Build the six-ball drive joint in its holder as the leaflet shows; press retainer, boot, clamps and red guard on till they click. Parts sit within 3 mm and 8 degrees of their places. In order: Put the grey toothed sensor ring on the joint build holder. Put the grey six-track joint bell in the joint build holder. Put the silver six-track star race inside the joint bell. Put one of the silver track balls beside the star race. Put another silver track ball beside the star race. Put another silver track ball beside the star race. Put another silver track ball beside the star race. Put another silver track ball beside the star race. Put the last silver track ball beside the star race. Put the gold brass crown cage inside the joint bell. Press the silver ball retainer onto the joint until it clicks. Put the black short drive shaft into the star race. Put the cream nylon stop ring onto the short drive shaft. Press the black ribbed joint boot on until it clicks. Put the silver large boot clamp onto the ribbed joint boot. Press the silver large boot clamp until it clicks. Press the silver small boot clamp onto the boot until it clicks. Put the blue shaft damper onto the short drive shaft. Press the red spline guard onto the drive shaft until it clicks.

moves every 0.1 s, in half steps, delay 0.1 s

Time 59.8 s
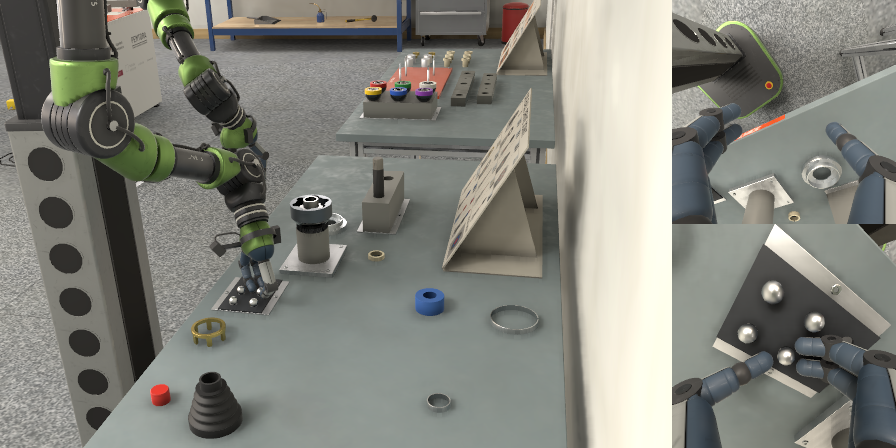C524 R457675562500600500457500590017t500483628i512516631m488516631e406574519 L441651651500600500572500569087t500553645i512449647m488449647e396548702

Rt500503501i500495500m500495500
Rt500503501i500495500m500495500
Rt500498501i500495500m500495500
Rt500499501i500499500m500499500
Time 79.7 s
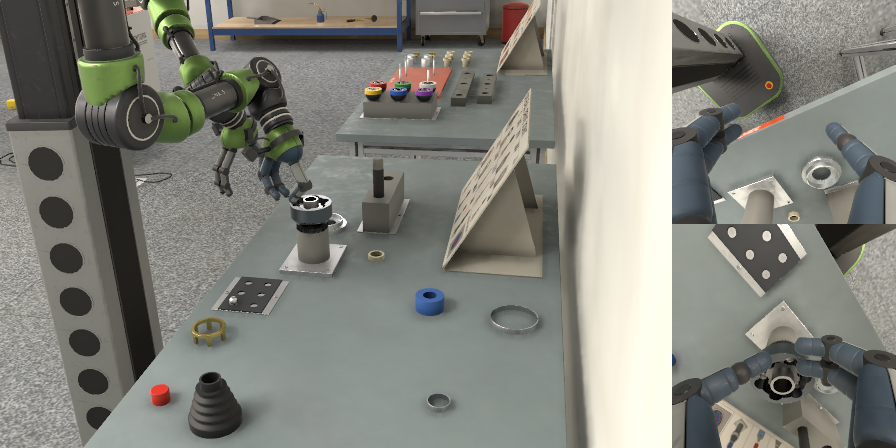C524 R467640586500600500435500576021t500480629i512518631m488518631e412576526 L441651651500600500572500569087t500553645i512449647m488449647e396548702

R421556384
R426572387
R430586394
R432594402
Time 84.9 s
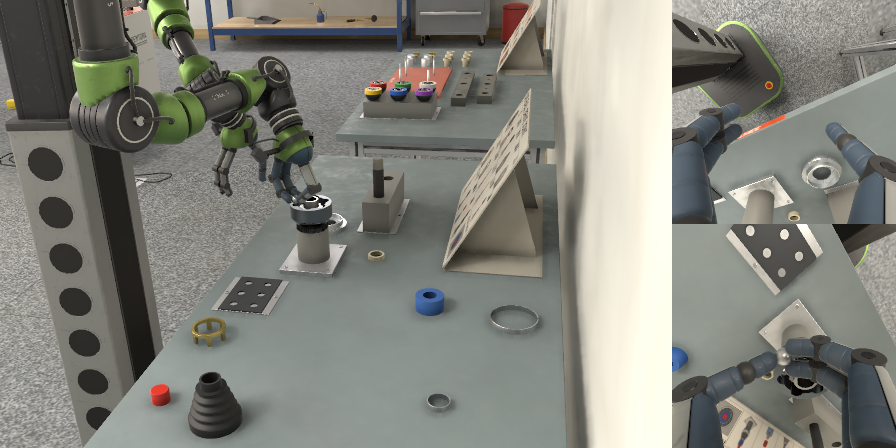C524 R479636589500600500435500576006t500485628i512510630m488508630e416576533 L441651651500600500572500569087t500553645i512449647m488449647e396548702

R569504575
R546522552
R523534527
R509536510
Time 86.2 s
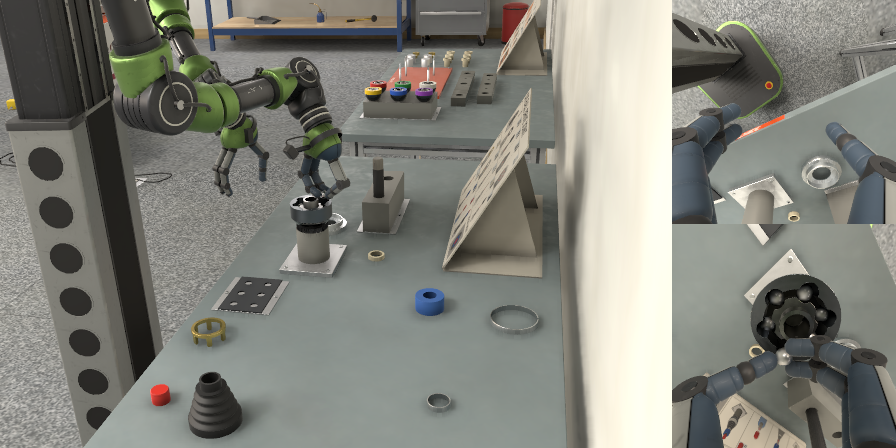C524 R489642599500600500434500576006t500485628i512510630m488508630e425575544 L441651651500600500572500569087t500553645i512449647m488449647e396548702

Rt500498500i500502500m500502500
Rt500496500i500504500m500504500
Rt500496500i500505500m500505500
Ri500507500m500508500
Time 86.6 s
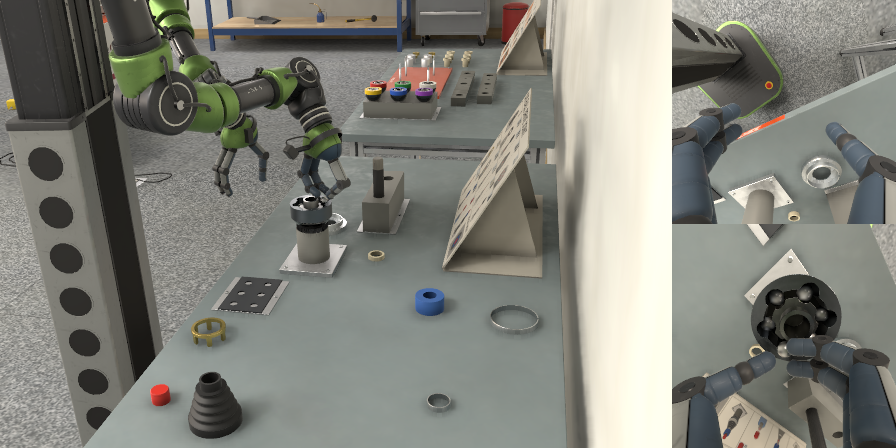C524 R489642599500600500434500576011t500483629i512512631m488510631e425575544 L441651651500600500572500569087t500553645i512449647m488449647e396548702

Rt500499501m500507500
hold
hold
R500498498
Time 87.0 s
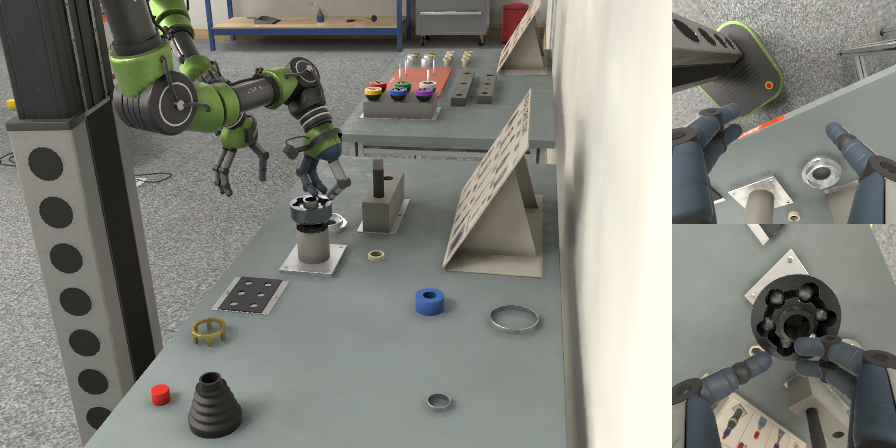C524 R489642599500600500434500576021t500480629i512518631m488518631e425575544 L441651651500600500572500569087t500553645i512449647m488449647e396548702

R500488498
R500476498
R498458499
R498446499
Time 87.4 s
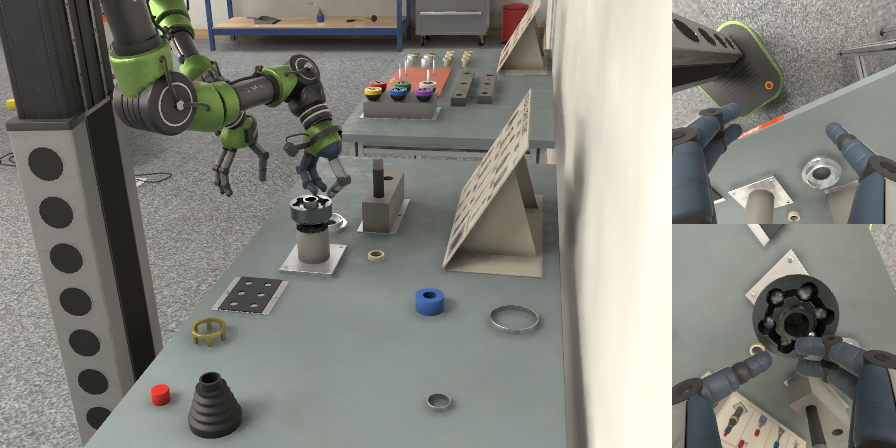C524 R489640599500600500435500576021t500480630i512518631m488518631e425575544 L441651651500600500572500569087t500553645i512449647m488449647e396548702

R498444499
R500452498
R500468498
hold
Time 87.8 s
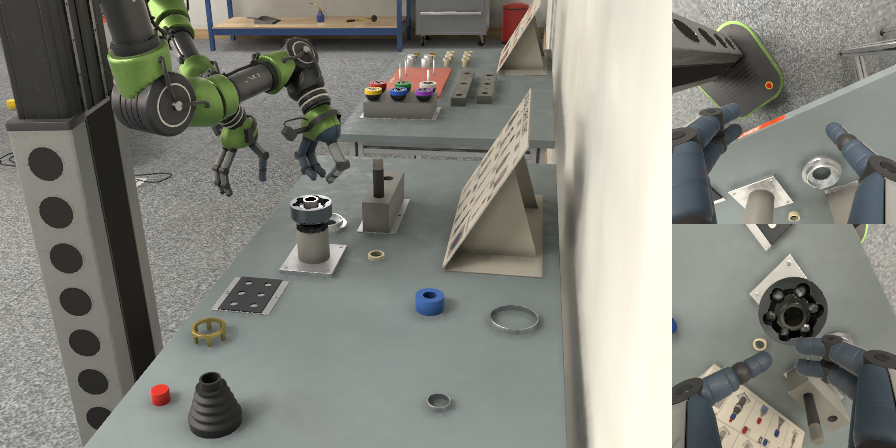C524 R489632599500600500434500576021t500480630i512518631m488518631e425575544 L441651651500600500572500569087t500553645i512449647m488449647e396548702

hold
hold
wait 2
Rt500493506i500506506m500507506
Rt500476516i500523515m500523515
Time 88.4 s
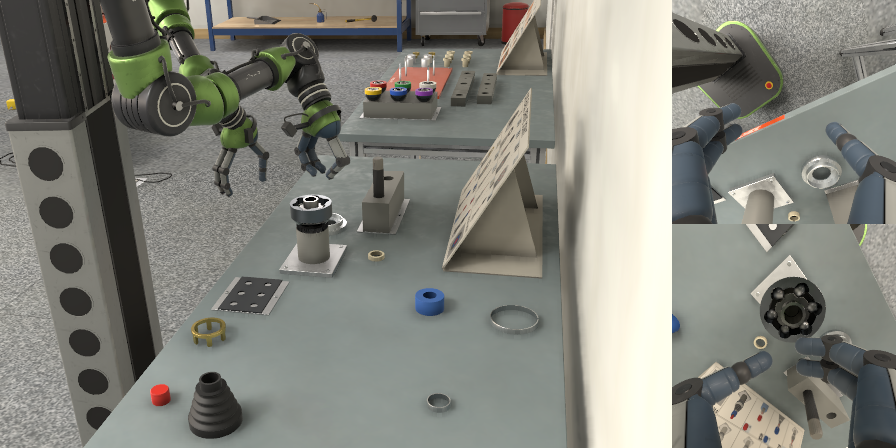C524 R489631599500600500434500576021t500480630i512519631m488518631e425575544 L441651651500600500572500569087t500553645i512449647m488449647e396548702

Rt500457517i500543517m500543517
Rt500456510i500547509m500547509
hold
Rt500484497i500516497m500516497
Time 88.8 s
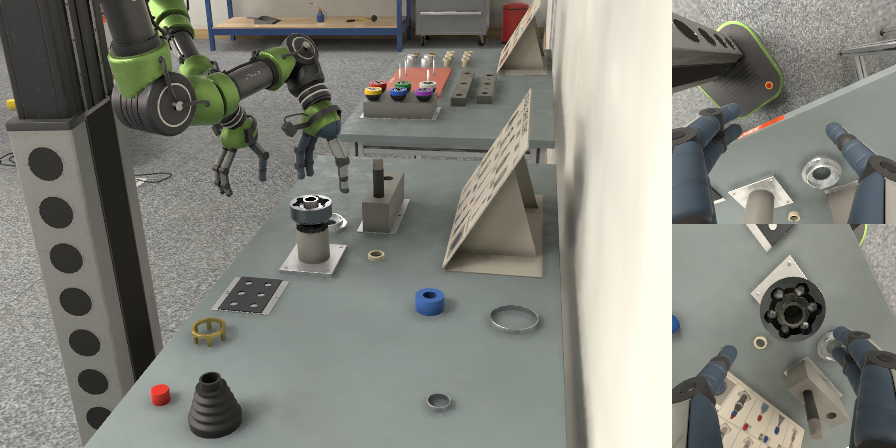C524 R489631599500600500434500576113t500435648i512565649m488565649e425575544 L441651651500600500572500569087t500553645i512449647m488449647e396548702

hold
Ri500502499m500502499
R497498497t500503500i500496500m500496500
R487498483t500512500i500487500m500488500
R472500462500498500500t500512500i500488500m500488500
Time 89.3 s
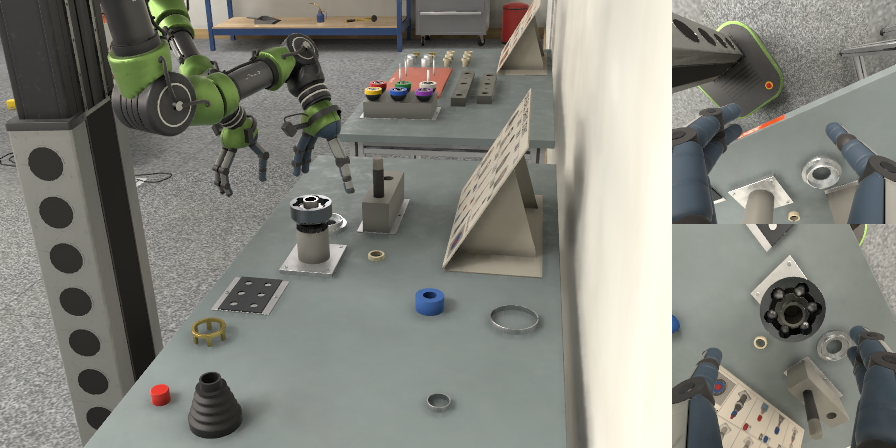C524 R489631599500600500434500576126t500427646i512571647m488571647e424575543 L441651651500600500572500569087t500553645i512449647m488449647e396548702

R449502430t500511500i500489500m500489500
R430504404500496500500t500511500i500489500m500489500
R417508385500496500500t500511500i500488500m500489500
R411512376500496500500t500510500i500489500m500489500
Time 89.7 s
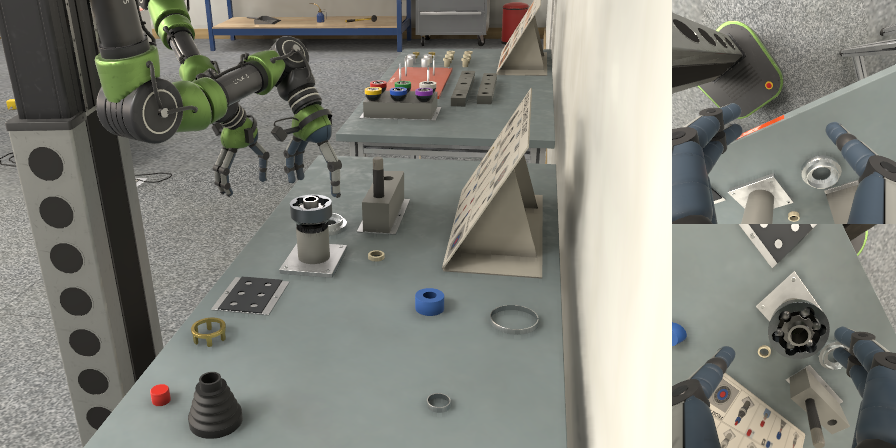C524 R483631591500600500434500575099t500441646i512557647m488558647e418576536 L441651651500600500572500569087t500553645i512449647m488449647e396548702

R408520373500496500500t500510500i500490500m500490500
R408528375500496500500t500504500i500495500m500496500
R409538377498496500500t500504500i500496500m500496500
R411546378498496500500
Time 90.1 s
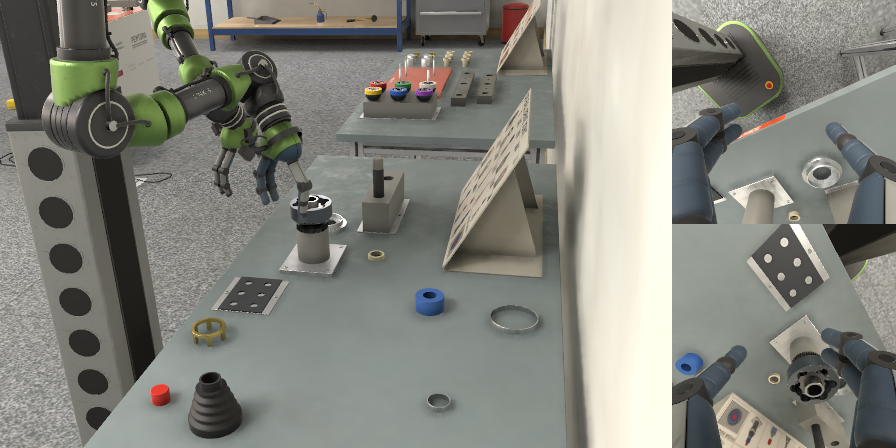C524 R467634570500600500432500573076t500453646i512545647m488546647e400572513 L441651651500600500572500569087t500553645i512449647m488449647e396548702

R414556379498496500500t500515498i500488499m500488499
R417564383500496500500t500503500i500497500m500497500
R417572385500496500500t500499500i500502500m500501500
R420576388500496500500
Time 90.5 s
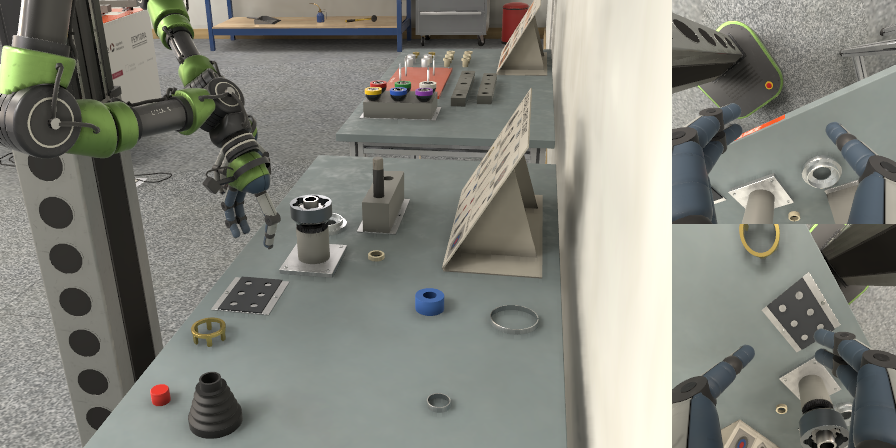C524 R456641554500600500431500572060t500461645i512538646m488539646e391567501 L441651651500600500572500569087t500553645i512449647m488449647e396548702

R421578390500496500500t500497500
R424576397
R437566413
R450550434500498500500
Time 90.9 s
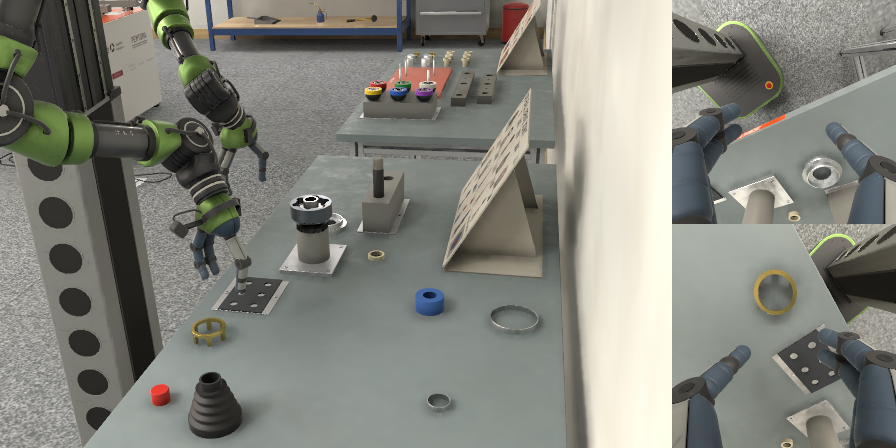C524 R442655535500600500429500570070t500456646i512543647m488543647e378557491 L441651651500600500572500569087t500553645i512449647m488449647e396548702

R471530460
R484516479
hold
R500502498
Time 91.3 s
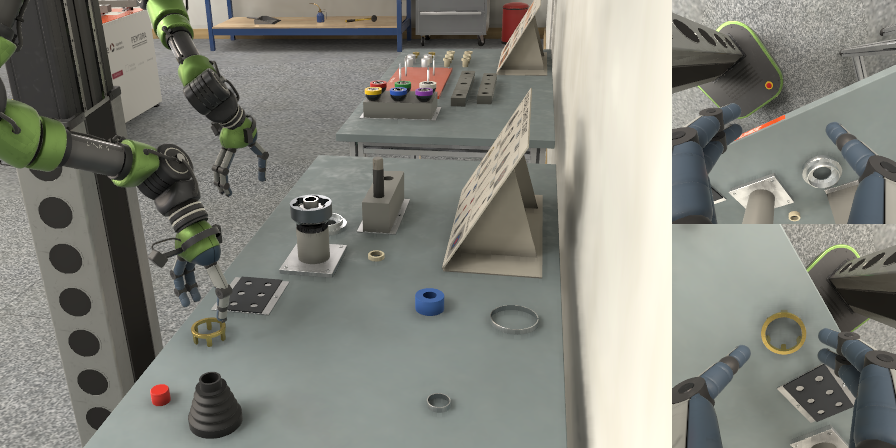C524 R437660529500600500428500570070t500456646i512543647m488543647e374555492 L441651651500600500572500569087t500553645i512449647m488449647e396548702

hold
hold
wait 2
R502500501
hold
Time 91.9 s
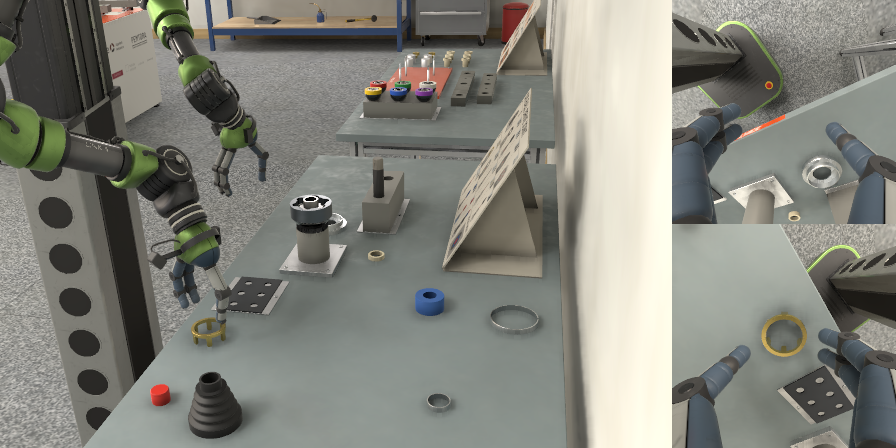C524 R437660528500600500428500570070t500456646i512543647m488543647e374555491 L441651651500600500572500569087t500553645i512449647m488449647e396548702

hold
R502500500
hold
hold
hold
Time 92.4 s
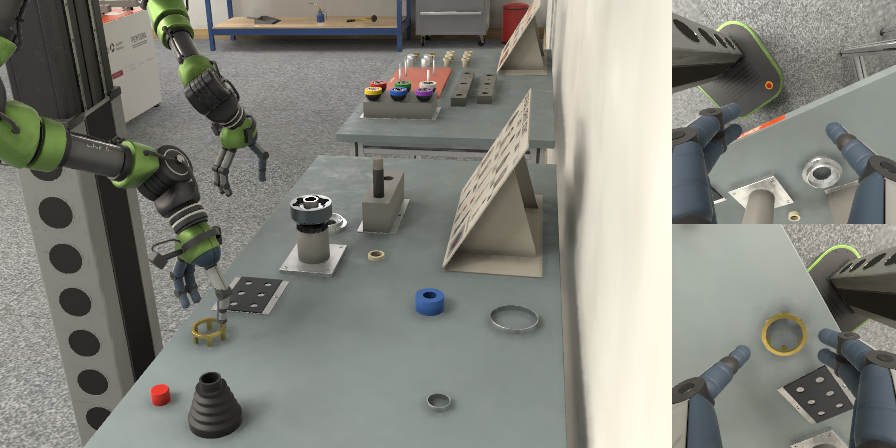C524 R437660529500600500428500570070t500456646i512543647m488543647e374556492 L441651651500600500572500569087t500553645i512449647m488449647e396548702

R500510500
R502522500
R502538500
R502548500
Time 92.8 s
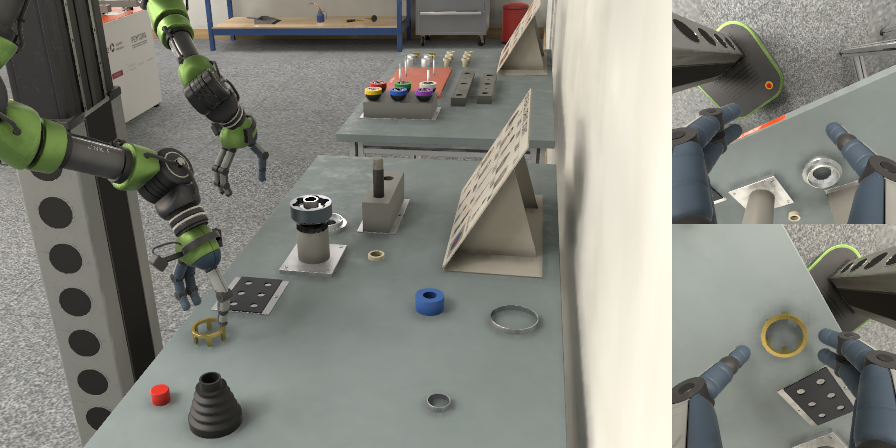C524 R438663529500600500428500570070t500456646i512543647m488543647e374557493 L441651651500600500572500569087t500553645i512449647m488449647e396548702

R500546500
R500538500
R500524500
hold
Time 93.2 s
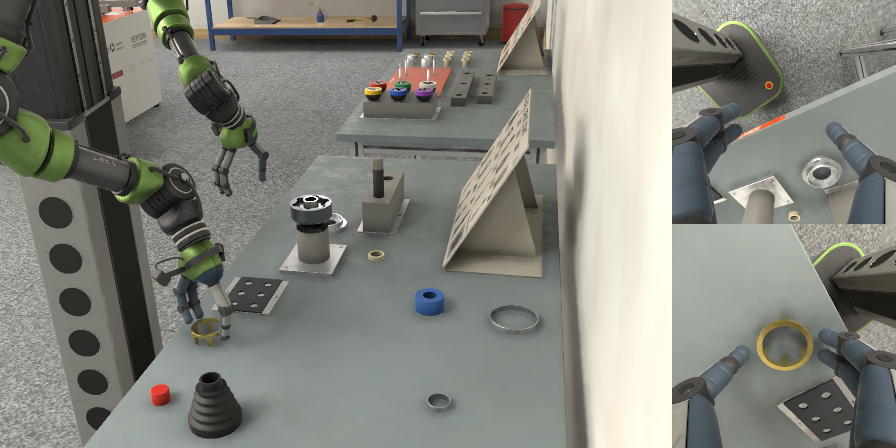C524 R438669529500600500428500570070t500456646i512543647m488543647e376558495 L441651651500600500572500569087t500553645i512449647m488449647e396548702

hold
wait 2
Rt500505500i500495500m500495500
hold
Rt500505500i500495500m500495500
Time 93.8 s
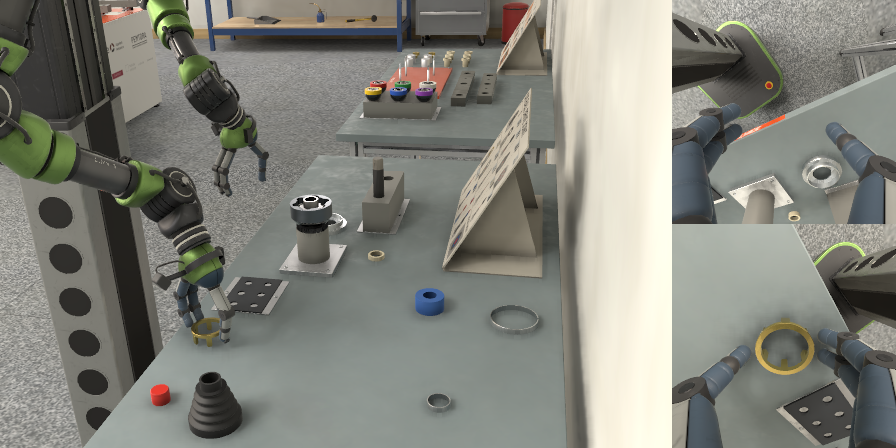C524 R438670529500600500428500570064t500459646i512540647m488540647e377559496 L441651651500600500572500569087t500553645i512449647m488449647e396548702

Rt500505500i500495500m500495500
Rt500505500i500495500m500495500
Rt500505500i500495500m500495500
Rt500501500i500499500m500495500
Rt500503500i500498500m500498500
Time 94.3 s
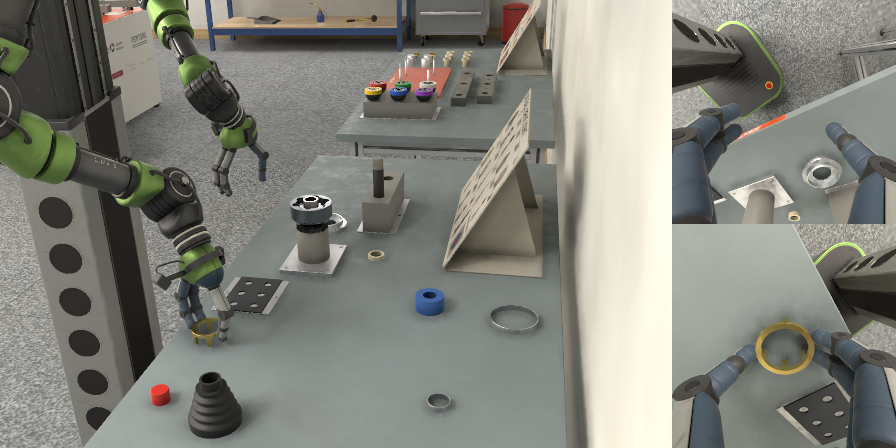C524 R438670529500600500428500570055t500463646i512536647m488534647e377559496 L441651651500600500572500569087t500553645i512449647m488449647e396548702

Rt500506498i500496499m500496499
hold
R502492500t500507499i500495499
R503478503m500495499
R513460517502498500500t500506500
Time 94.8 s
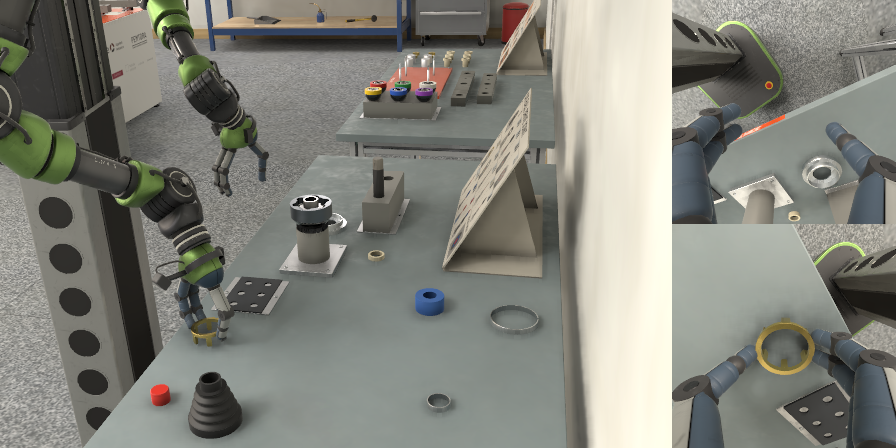C524 R438670529500600500428500570053t500465645i512535646m488535647e377559496 L441651651500600500572500569087t500553645i512449647m488449647e396548702

R526442539
R543430563500496500500
R556424583500496500500
R563422595
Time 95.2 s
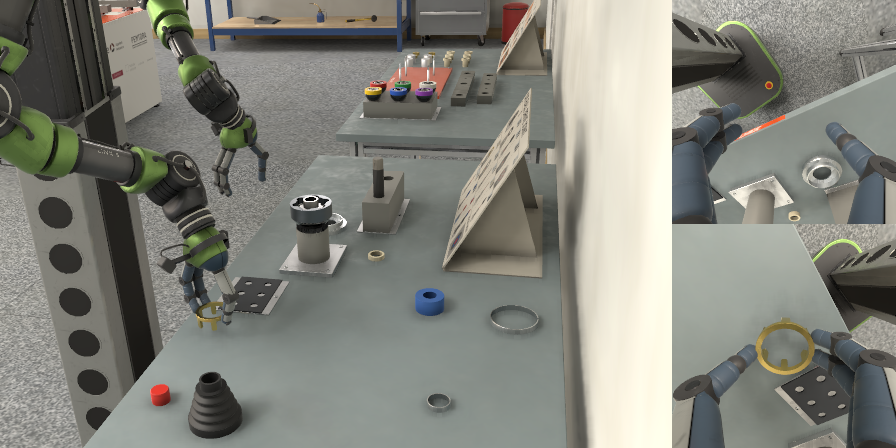C524 R441662533500600500428500569053t500465646i512535646m488535646e379559493 L441651651500600500572500569087t500553645i512449647m488449647e396548702

R567420601500496500500
R567420603500496500500
R567420603500494500500
R567420603
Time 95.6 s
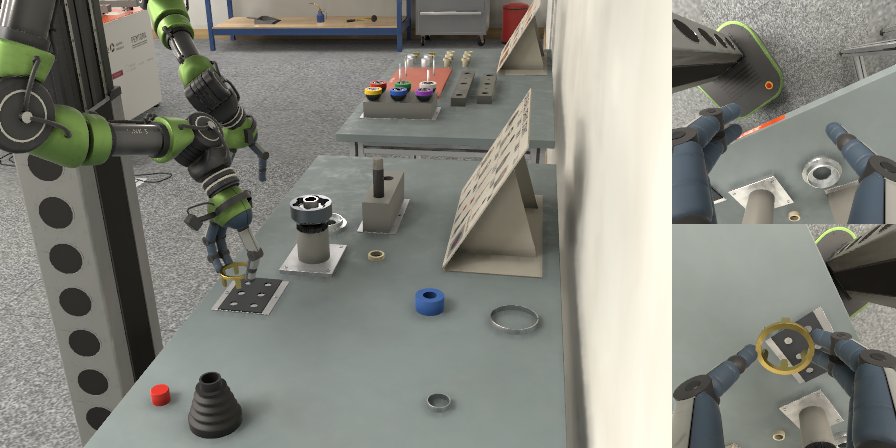C524 R451650548501600500426500568053t500465646i512535646m488535646e388564496 L441651651500600500572500569087t500553645i512449647m488449647e396548702

R569422602500496502500
R570426604500496502500
R571430608500494502500
R572440612500494500500
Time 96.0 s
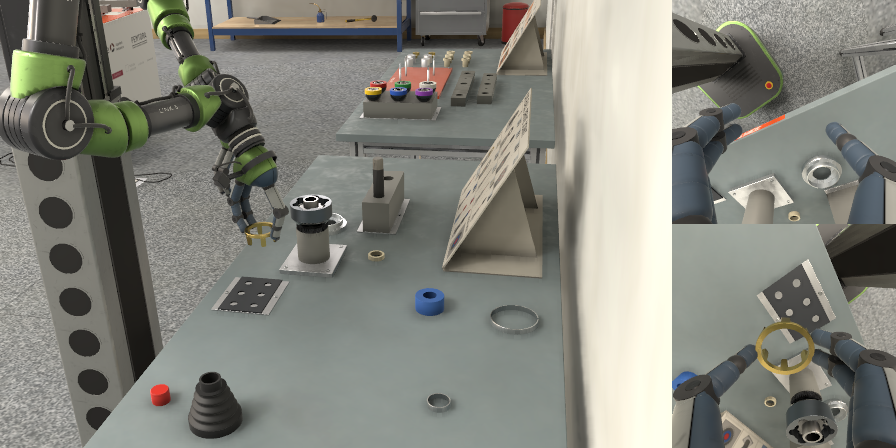C524 R461638564500600500425500566053t500465646i512535646m488535646e397570507 L441651651500600500572500569087t500553645i512449647m488449647e396548702

R573454618500494500500
R572470620
R569486619500496500500
R560500605500496500500
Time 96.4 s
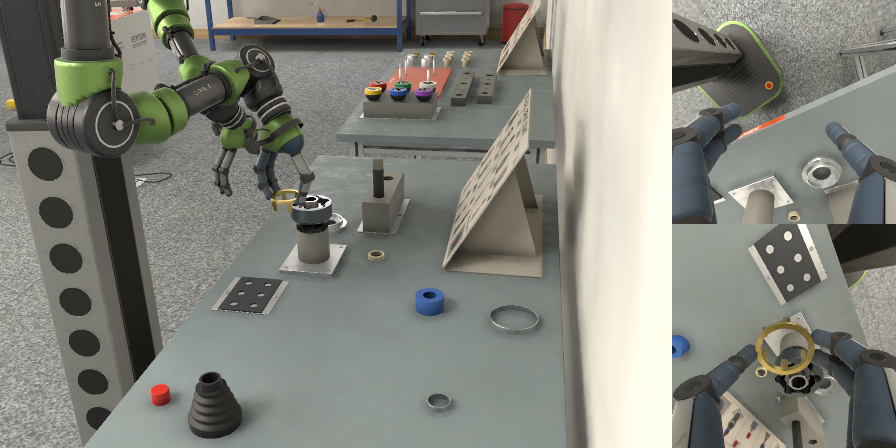C524 R473630582500600500423500563053t500465646i512535646m488535646e409575523 L441651651500600500572500569087t500553645i512449647m488449647e396548702

R545512581500496500500
R530516552502496500500
hold
hold
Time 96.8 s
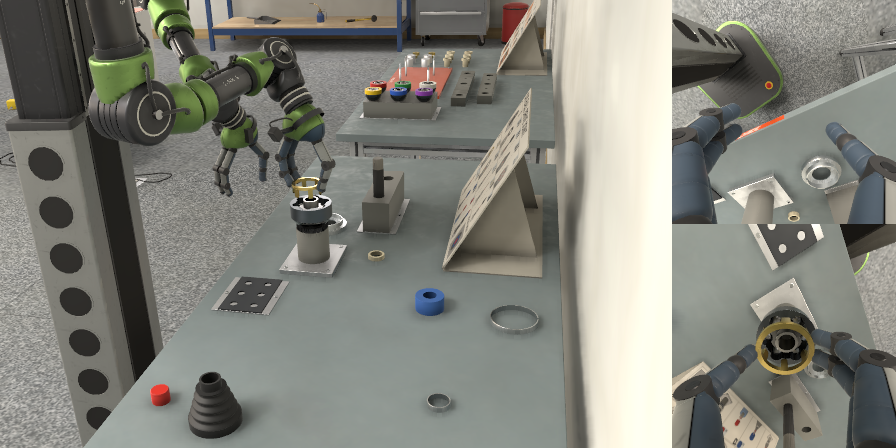C524 R481631596500600499421500562053t500465646i512535646m488535646e418576536 L441651651500600500572500569087t500553645i512449647m488449647e396548702

hold
hold
hold
hold
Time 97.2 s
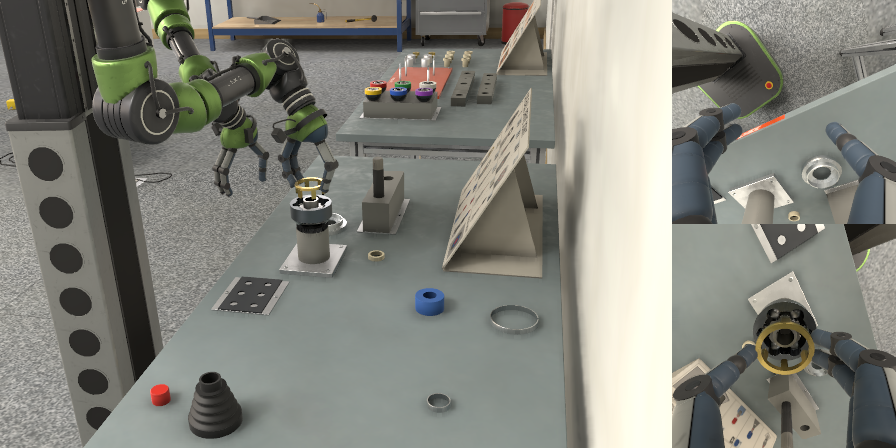C524 R482632598500600500421500561053t500465646i512535646m488535646e419576537 L441651651500600500572500569087t500553645i512449647m488449647e396548702

hold
hold
R497498497
hold
hold
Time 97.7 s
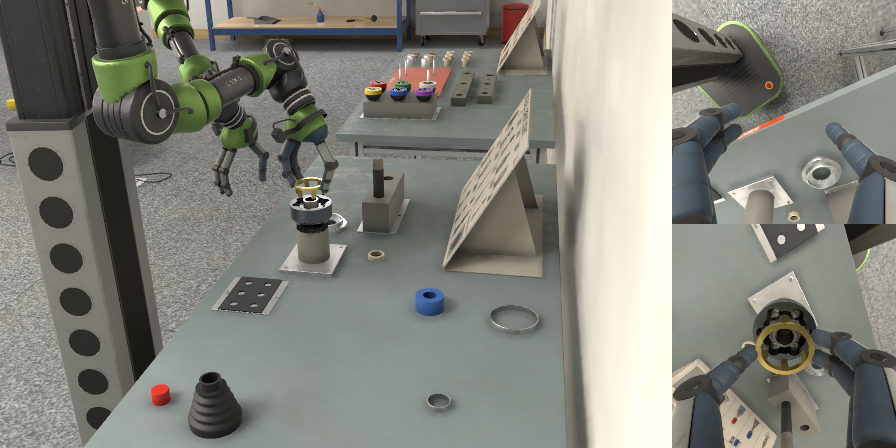C524 R482632597500600500421500561053t500465646i512535646m488535646e419576537 L441651651500600500572500569087t500553645i512449647m488449647e396548702

hold
R498510499500500498500
R498522499498498499500
R497530497
R499532496
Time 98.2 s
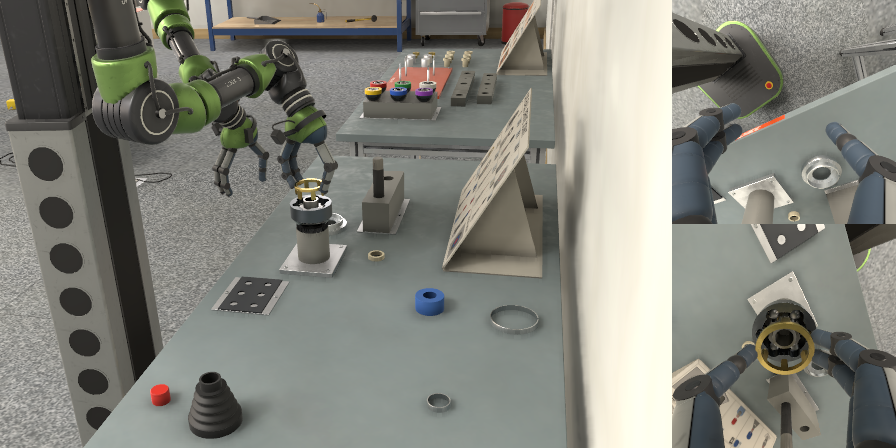C524 R481633598500600500421500561053t500465646i512535646m488535646e419576537 L441651651500600500572500569087t500553645i512449647m488449647e396548702

R500528498
R500524498
R500516498
hold
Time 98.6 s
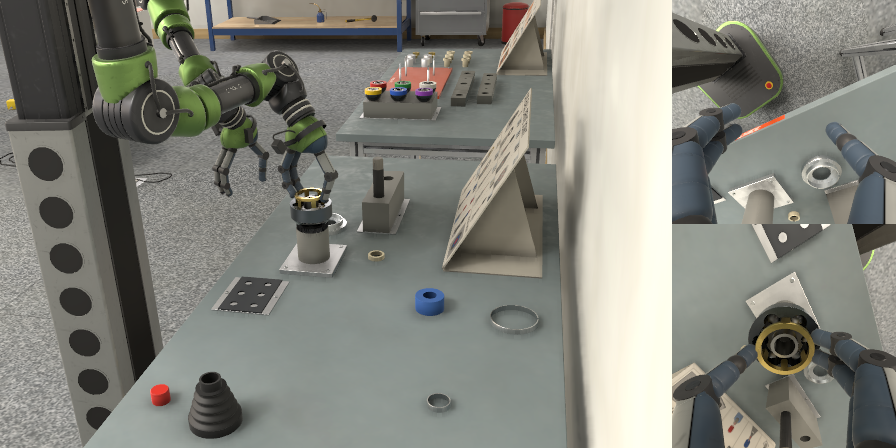C524 R481638597500600499420501561053t500465646i512535646m488535646e419576537 L441651651500600500572500569087t500553645i512449647m488449647e396548702

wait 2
Rt500504499i500496500m500497500
Rt500501500i500499500m500499500
Rt500499500i500501500m500501500
Rt500498500i500502500m500502500
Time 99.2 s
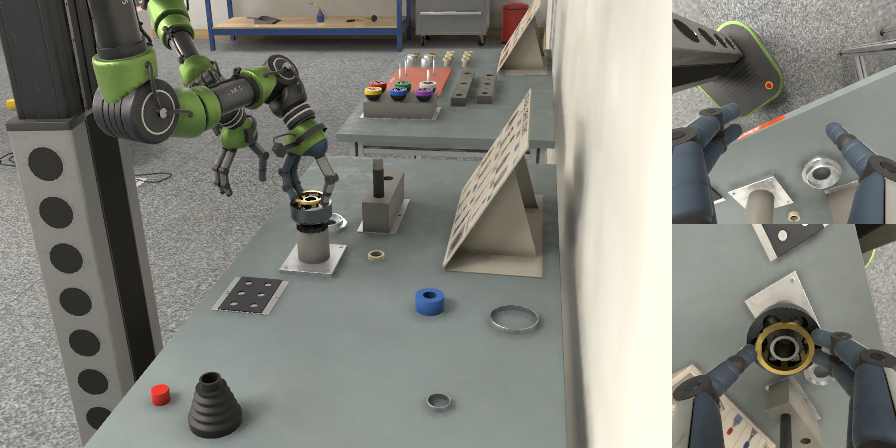C524 R481639597500600499420501561054t500464646i512535647m488535647e419576537 L441651651500600500572500569087t500553645i512449647m488449647e396548702

Rt500497500i500504500m500504500
Ri500503500m500503500
Rm500503500
hold
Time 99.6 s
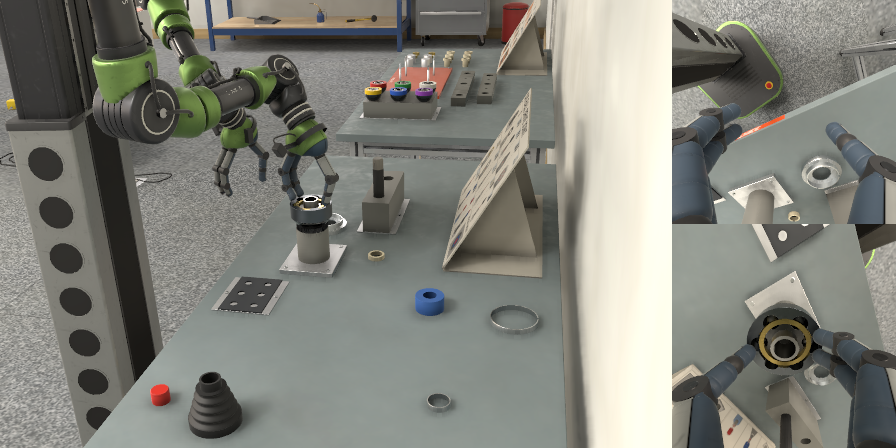C524 R481639597500600499420501561060t500461646i512538646m488537646e419576537 L441651651500600500572500569087t500553645i512449647m488449647e396548702

hold
R500492498
R500486498i500501500
R500478498i500499500
R498478499i500499500
R498482499
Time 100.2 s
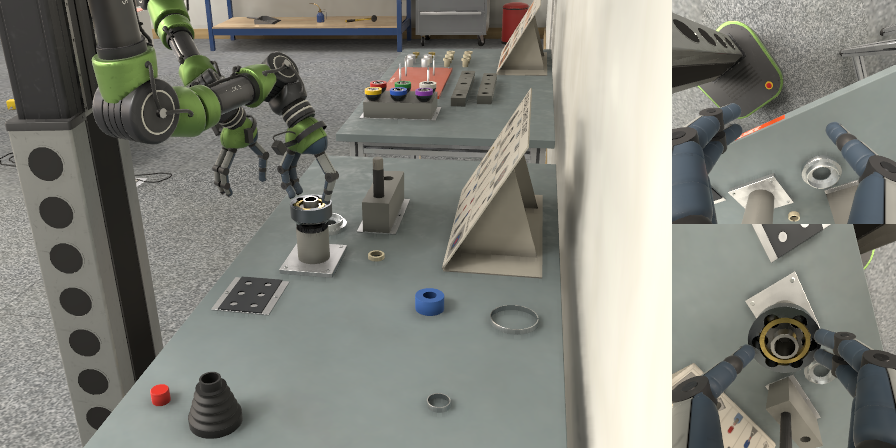C524 R481637597500600499420501561061t500461646i512539646m488539646e419576537 L441651651500600500572500569087t500553645i512449647m488449647e396548702

hold
hold
hold
hold
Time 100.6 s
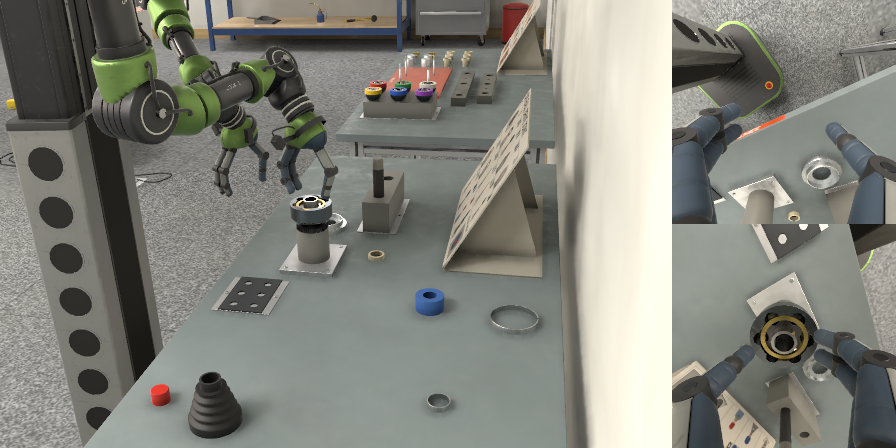C524 R481635597500600499420501561061t500461646i512538646m488539646e419576537 L441651651500600500572500569087t500553645i512449647m488449647e396548702

R498496492500504500500 L506502492500498500500t500496501i500502500m500502500
R496494484500506500500 L515504492t500487500i500508500m500508500
R493490479500510498500 L522504490t500494500i500504500m500503500
R488490470500512498500 L531504490t500502500i500500499m500500499
R482488453500518500500 L548508486i500497500m500497500
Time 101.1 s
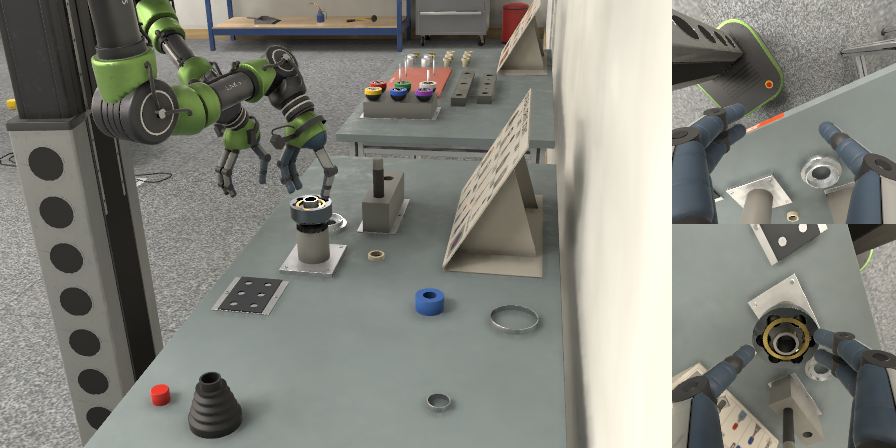C524 R481635596501600499422501563061t500461646i512538646m488539646e418576535 L444652650499600499571501570074t500545645i512453647m488453647e381550689

R477490434500524500500 L566512483i500498500m500498500
R472492412500528500500 L588516480
R467494393500534500500 L606520477501498498500
R465498377500538500500 L621524471
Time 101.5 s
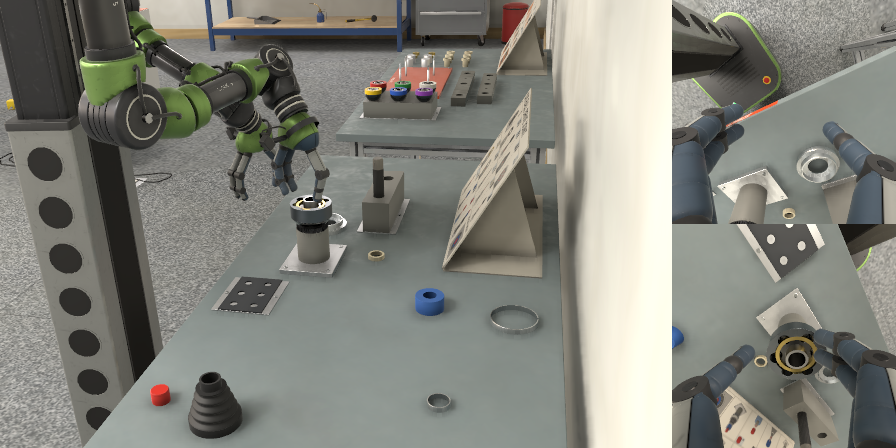C524 R477633586501600499431501572061t500461646i512538646m488539646e413576528 L453654647499600500571501570082t500550646i512451647m488451647e375557667

R464502367500542500500 L628526470
R467504362500542500500 L630524467500498500500
R471508361500542500500 L626524468500496500500
R473510360500540500500 L612520472
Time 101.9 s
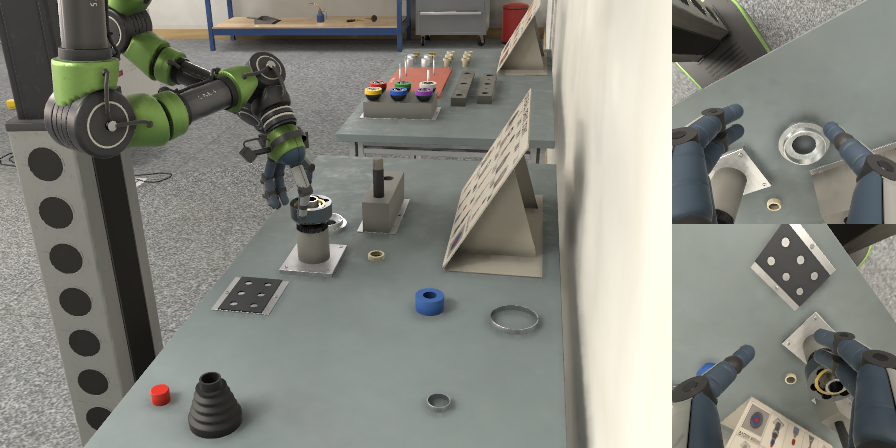C524 R473633568501600500446501584061t500461646i512538646m488539646e404574520 L470658643500600500571500571082t500550646i512451647m488451647e385565658

R475512360500540500500 L589516477
R475512360500538500500 L562510484
R473512362500538500500 L535506491
R472510365498536500500
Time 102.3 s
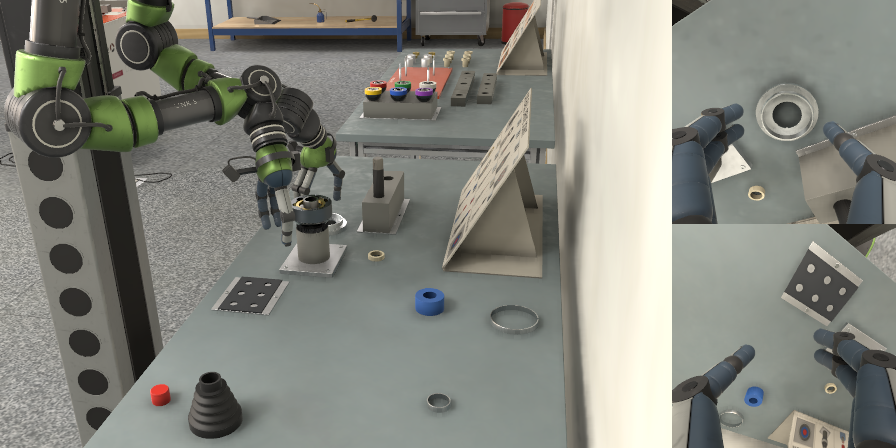C524 R469635544500600501467499595061t500461646i512538646m488539646e387570517 L487661639500600500570500572082t500550646i512451647m488451647e400571651

R470510367498536499500
R472510381498532499500
R478508405498528499500
R486506436498520500500
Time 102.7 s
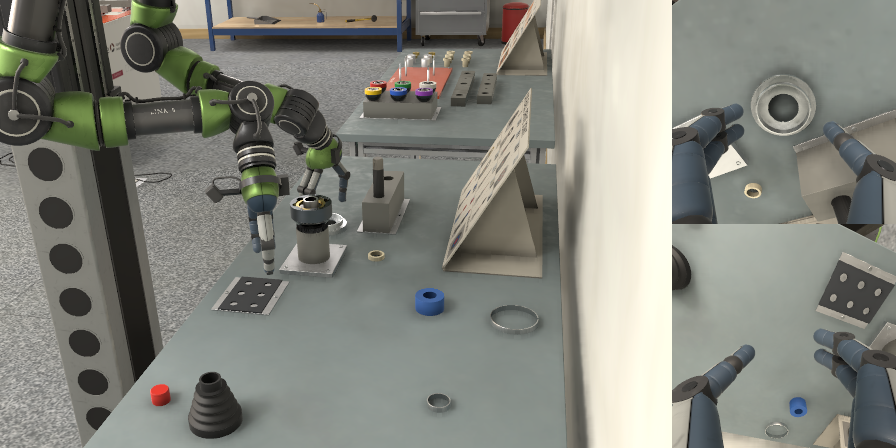C524 R465637526500600501484499599061t500461646i512538646m488539646e379568524 L488661639500600500570500572082t500550646i512451647m488451647e400572651

R493502465
hold
R499500494
hold
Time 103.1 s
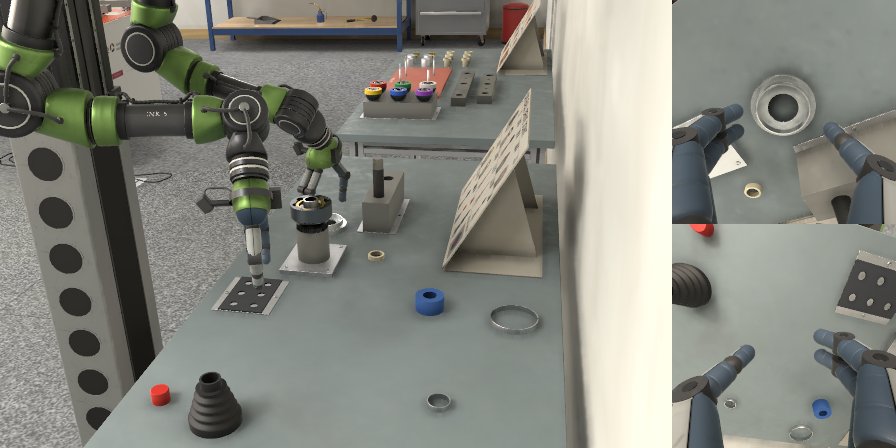C524 R463637518500600500492500600061t500461646i512538646m488539646e377567530 L488661639500600500570500572082t500550646i512451647m488451647e400572651

hold
hold
R500500500
hold
R502500501
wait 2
